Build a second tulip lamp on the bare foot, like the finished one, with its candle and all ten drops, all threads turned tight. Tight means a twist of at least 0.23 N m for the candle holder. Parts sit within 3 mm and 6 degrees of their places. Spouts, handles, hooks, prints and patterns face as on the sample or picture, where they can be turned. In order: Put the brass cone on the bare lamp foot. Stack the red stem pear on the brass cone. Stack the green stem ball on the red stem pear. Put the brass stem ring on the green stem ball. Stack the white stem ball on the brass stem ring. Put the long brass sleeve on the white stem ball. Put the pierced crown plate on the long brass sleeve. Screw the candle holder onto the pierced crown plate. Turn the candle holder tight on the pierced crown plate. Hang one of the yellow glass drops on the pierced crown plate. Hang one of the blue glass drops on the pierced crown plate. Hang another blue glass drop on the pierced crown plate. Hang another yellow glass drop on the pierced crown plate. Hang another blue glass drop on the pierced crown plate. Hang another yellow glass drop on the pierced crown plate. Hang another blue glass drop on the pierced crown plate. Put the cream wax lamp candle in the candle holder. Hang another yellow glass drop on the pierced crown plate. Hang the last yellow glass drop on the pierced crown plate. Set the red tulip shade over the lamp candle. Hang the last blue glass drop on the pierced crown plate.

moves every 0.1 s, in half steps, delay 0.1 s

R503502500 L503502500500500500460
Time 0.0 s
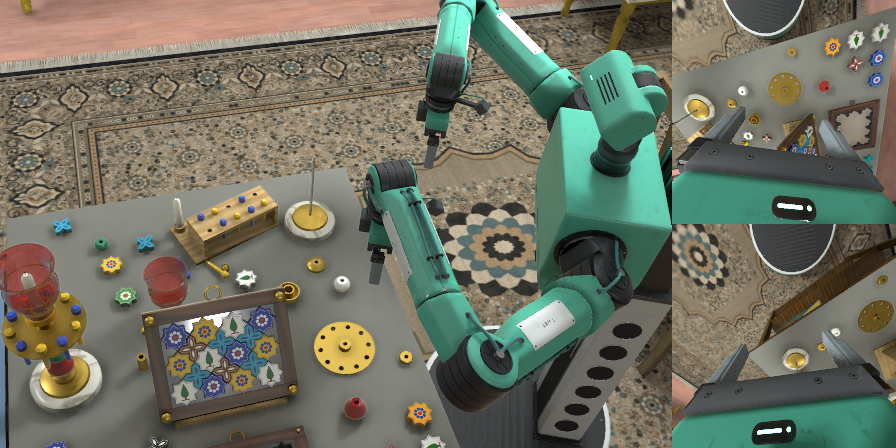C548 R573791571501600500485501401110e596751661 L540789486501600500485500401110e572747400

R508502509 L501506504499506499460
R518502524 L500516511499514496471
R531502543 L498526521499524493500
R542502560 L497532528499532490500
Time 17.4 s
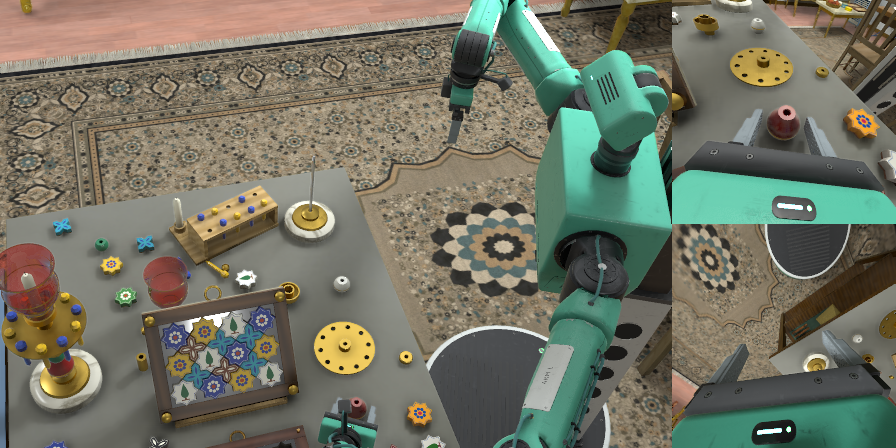C548 R589792593501600500485500401110e621758679 L537867447520550584597500477058e596784377

hold
hold
L503500500500500500492
hold
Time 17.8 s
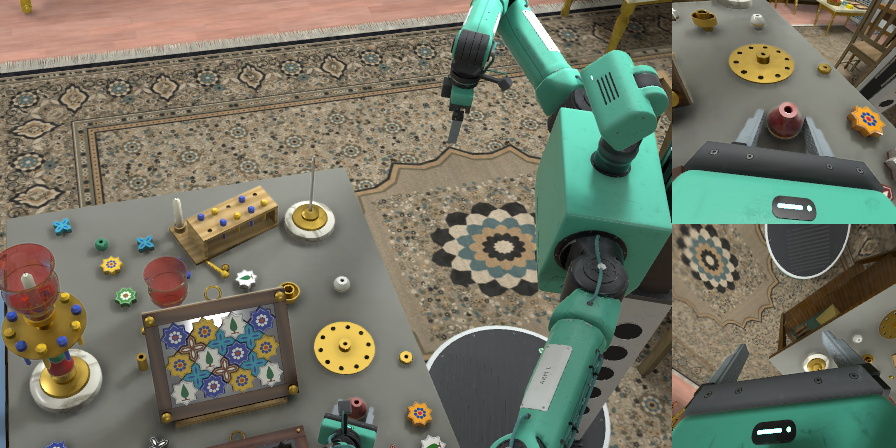C548 R589791594500600500485500401110e621758679 L537868447520550584597500477050e595784377

L501500501500500500492
hold
L501500501501500501492
hold
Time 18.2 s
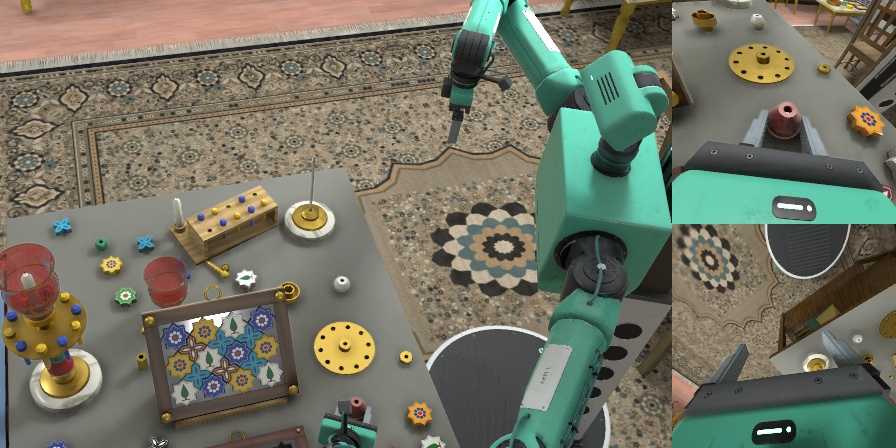C548 R589791594500600500485500401110e621758679 L537868447520550584597500477046e595784377

L503498500
L501488501
L500476503
L500458511
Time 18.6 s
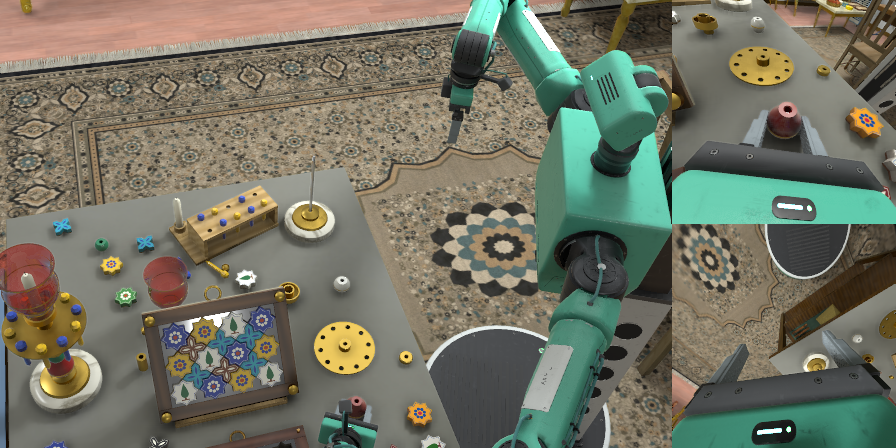C548 R589791593501600500485500401110e621758679 L537865447520550584597500477046e597783376

L498446524
L494436554501502499500
L489432578501504499500e476478510
L485430590503506500500e464476518
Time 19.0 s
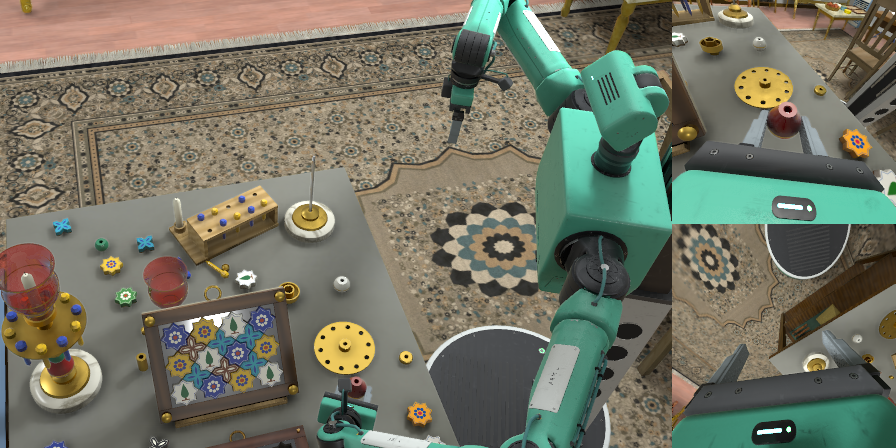C548 R589791593500600500485500401110e621758679 L535852457522549584597500475046e596780376

L485432590503506500500e462480521
L486434589503504500500e463480522
L488432590503504500500e454478528
L486432589504504499500e454478531
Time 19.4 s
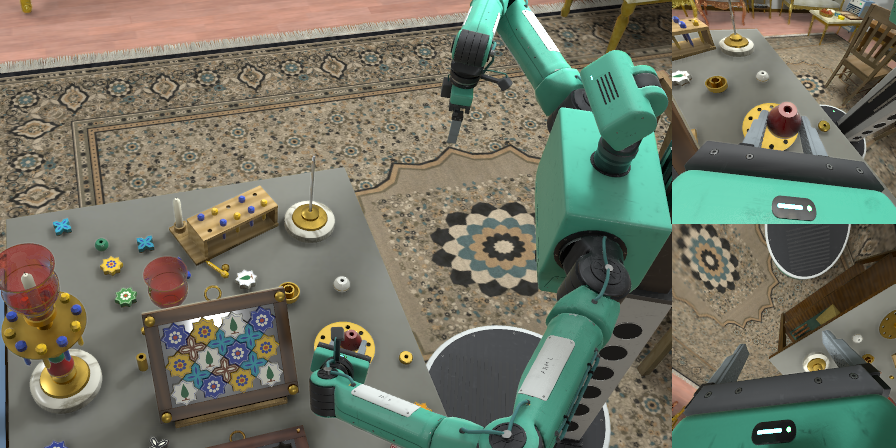C548 R589791594501600500485500401110e621758679 L531837477525548584596500472046e588776381

L485434588503504500500e454474533
Re500496497 L485436590503504500500
L483436592
L479442593501502499500
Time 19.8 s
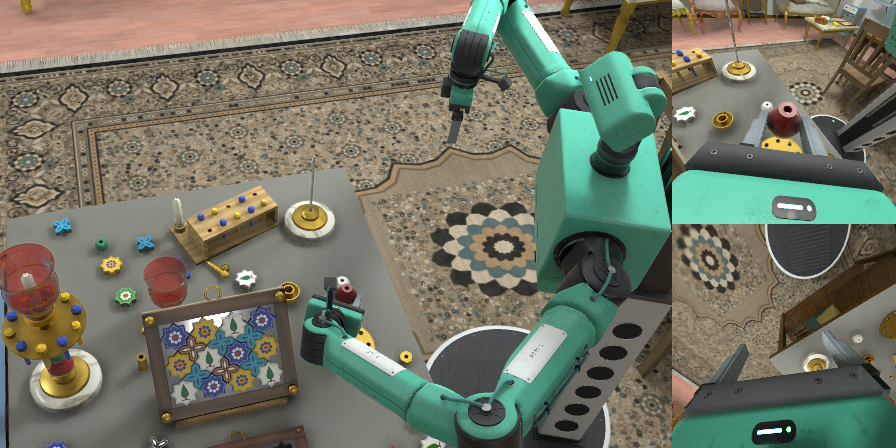C548 R589791594500600500485500401110e622757679 L527823496527546584595500469046e577770389

L476446596
L474450596
L471454599500498503500
L465460599500496503500e445474573
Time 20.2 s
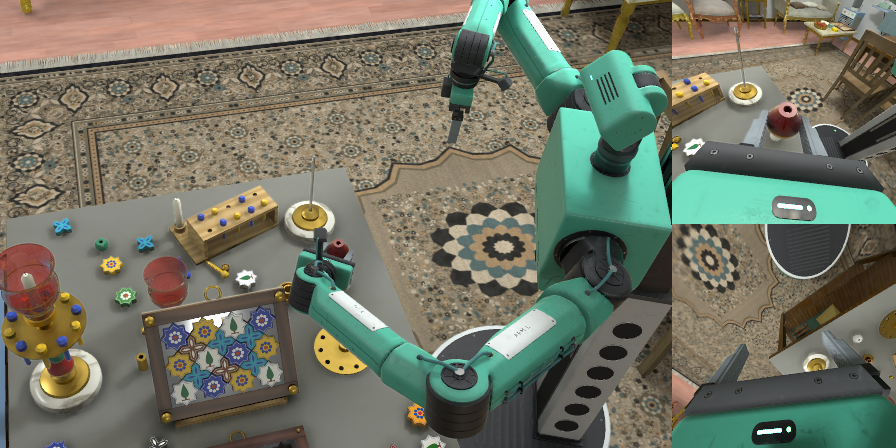C548 R589792594500600500485500401110e622757679 L520811520528546584595500469046e565765402

L462466599499496501500e447472580
L461472600499494501500e450474586
L458478600499492501500
L455482600496492501500
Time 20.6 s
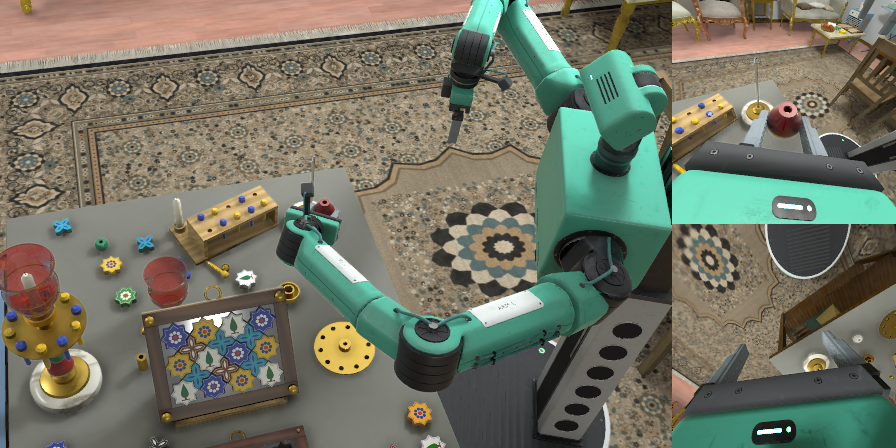C548 R589792594500600500485500401110e622757679 L512806539525548584596500472046e554760420

L455484597496492501500
L462488579499492501500
L474492553499494501500e482488559
L487496527
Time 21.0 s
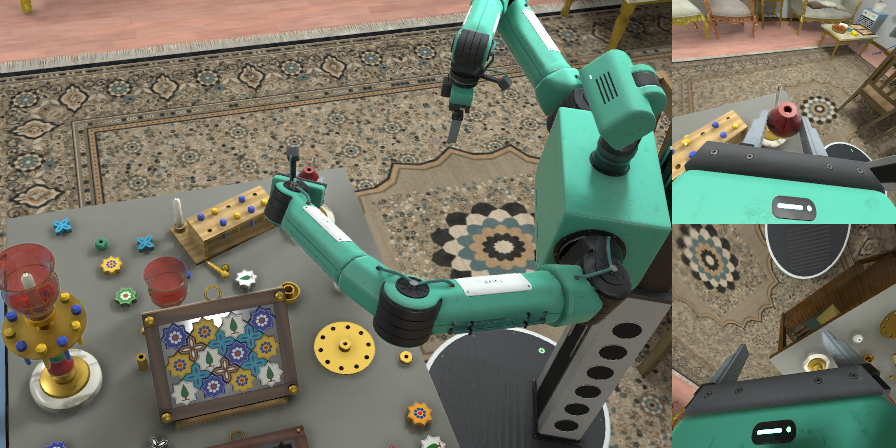C548 R589792594500600500485500401110e622757679 L504803556521550584597499476046e548758437

hold
L500502497
hold
hold
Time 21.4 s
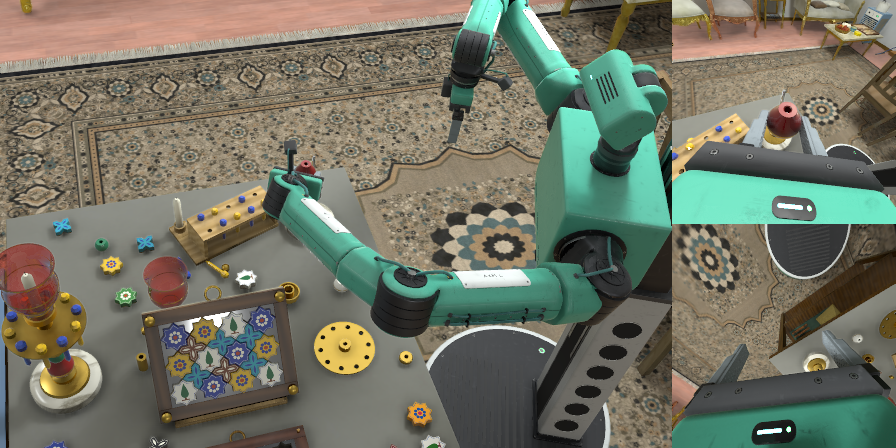C548 R589792594500600500485500401110e622757679 L503803558520550584597500477046e548757438

hold
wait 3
L503500494
hold
hold
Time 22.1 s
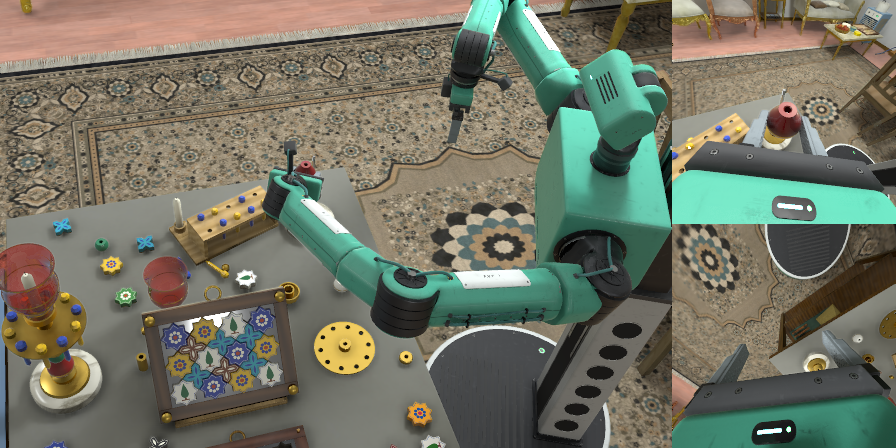C548 R589792594500600500485500401110e622757679 L503803557520550584597500477046e548757438

L503502497
hold
L503500500
L506500514
L510500533
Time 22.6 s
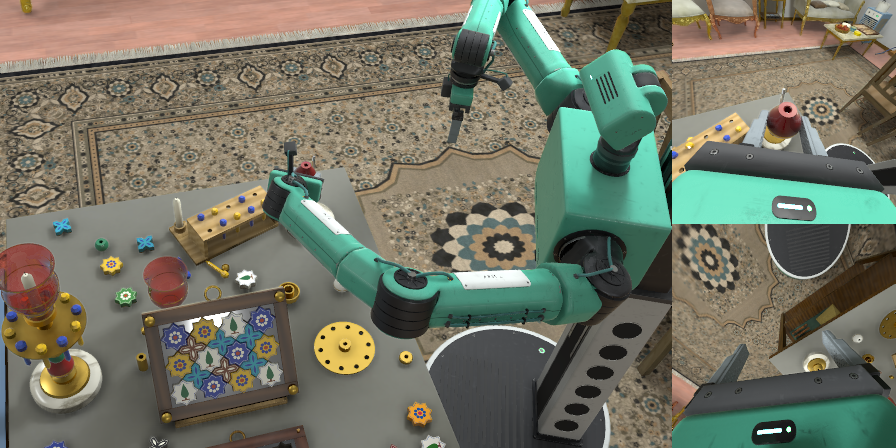C548 R589792594500600500485500401110e622757679 L503803557520550584597500477046e548757439

L512502547
L514502557
L514502560
L516502560
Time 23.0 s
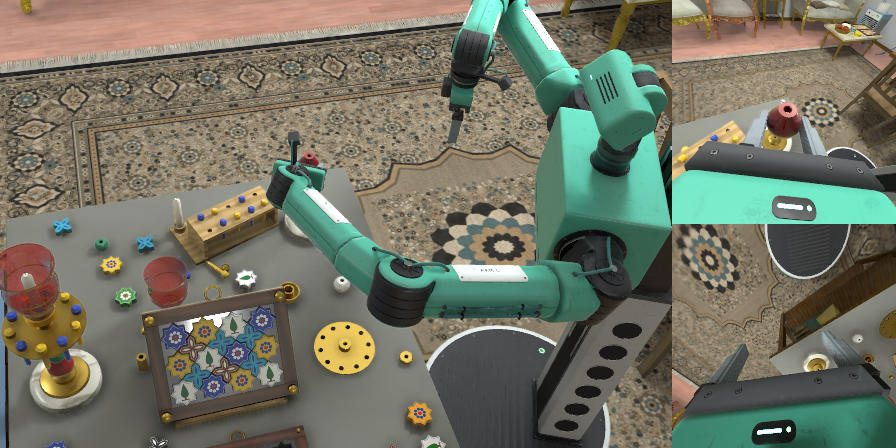C548 R589792594500600500485500401110e622757679 L506803568520550584597500476046e545758447

L514502554e494496548
L512502544e497492542
L508506528
L504514510
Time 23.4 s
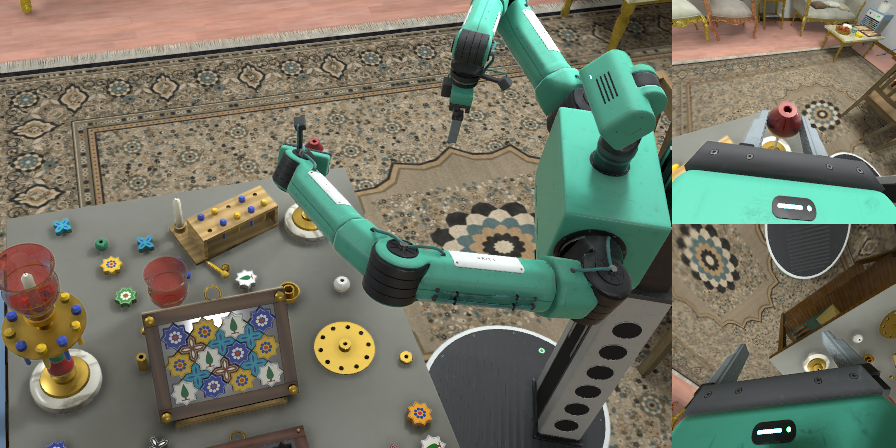C548 R589792594500600500485500401110e622757679 L508804580520550584597500477046e545757456

L503520497
L501524496
L501534496
L501546499
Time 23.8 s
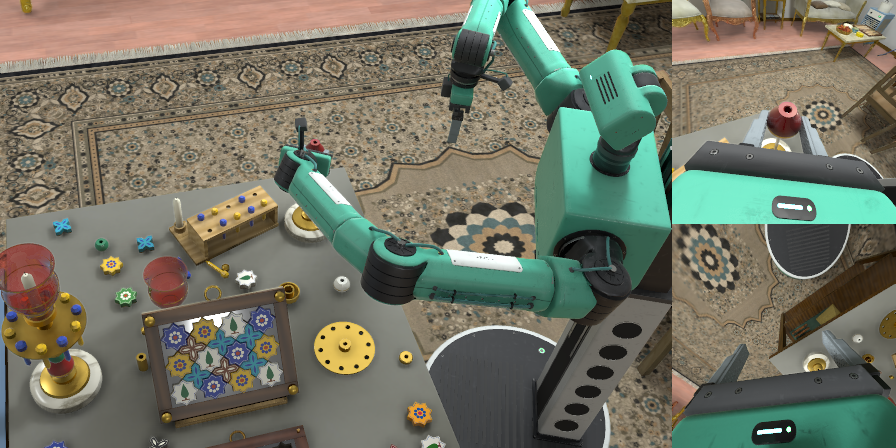C548 R589792594500600500485500401110e622757679 L508809580520550584597500477046e544761456

L501566499
L501584499
L503594497
L500594497e496558513
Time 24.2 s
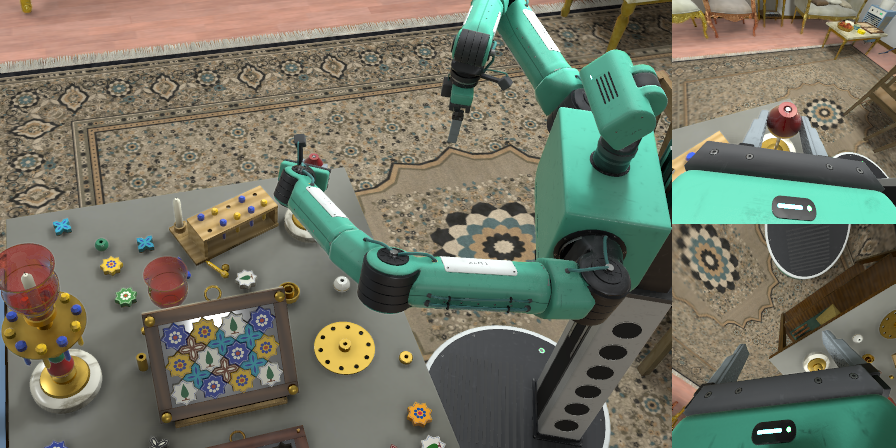C548 R589792594500600500485500401110e622757679 L508824580520550584597500477046e542772457

L500592497e497552514
L501592499
L501586499
L500574497
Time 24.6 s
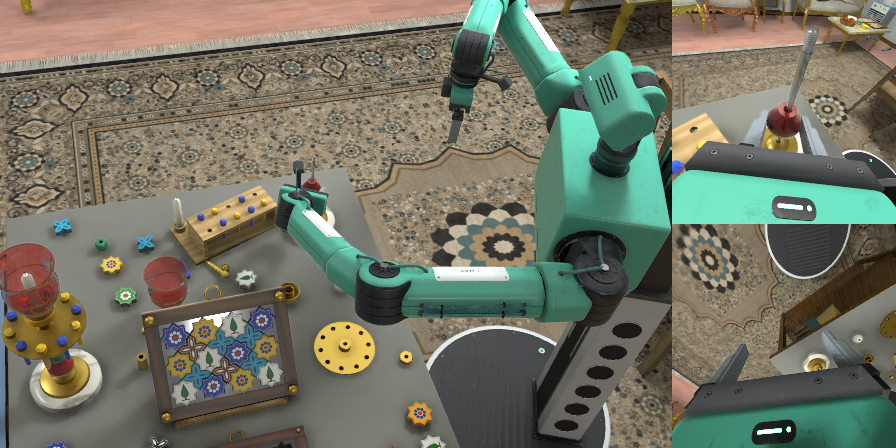C548 R589792594500600500485500401110e622758679 L508844580520550584597500477046e542785460

L500558497
L501540499501500501515
L500520497
hold
